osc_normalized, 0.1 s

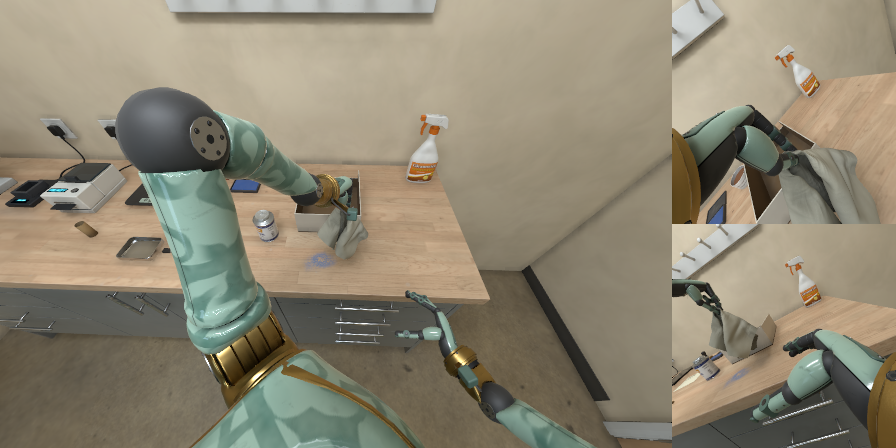R 346 84 80, -36 90 -26, 93 37 0, 81, tips 13 -10 103, 18 87 105, 3 89 105. L 404 335 206, 26 -2 -97, -87 -43 -22, 0, tips 10 -25 104, 16 -32 102, 5 -38 53. Camera 109 60 602, 44 48 -76, 73 -68 0

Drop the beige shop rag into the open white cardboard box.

[0.002, -0.004, 0.000, 0.000, 0.000, 0.000, -1.00, 0.000, 0.000, 0.000, 0.000, 0.000, 0.000, 0.000, 0.000, 0.000, 0.017, 0.023, 0.075, 0.024, -0.003, -0.028, 1.00, 0.000, 0.000, 0.000, 0.000, 0.000, 0.000, 0.000, 0.000, 0.000]
